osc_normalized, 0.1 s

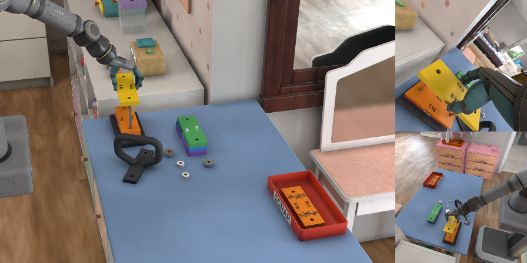R 477 269 164, 0 2 -100, 100 -4 0, 49, tips 13 10 105, 19 71 106, 7 71 105. Base. Camera 209 -1489 1081, 23 82 -52, 96 -26 2

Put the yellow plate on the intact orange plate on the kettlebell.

[-0.004, 0.004, -0.044, -0.007, 0.002, -0.006, 0.15, 0.000, 0.000, 0.000, 0.000, 0.000, 0.000, 0.000, 0.000, 0.000, 0.000, 0.000, 0.000]
